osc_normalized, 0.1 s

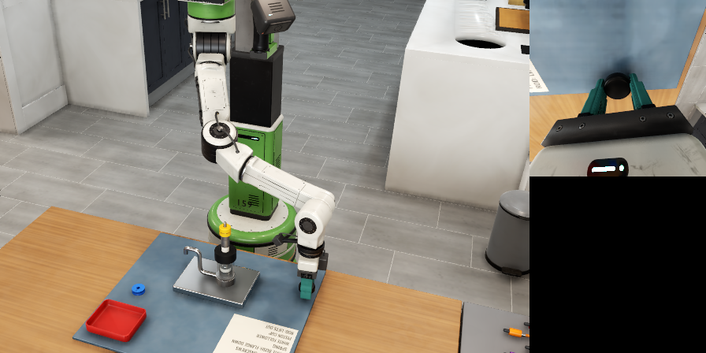R 770 450 30, 0 0 -100, -99 -12 0, 42. Base. Camera 1951 704 1078, -82 -27 -51, -32 95 2

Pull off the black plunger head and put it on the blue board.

[0.000, 0.000, 0.000, 0.000, 0.000, 0.000, -0.19, 0.000, 0.000, 0.000]
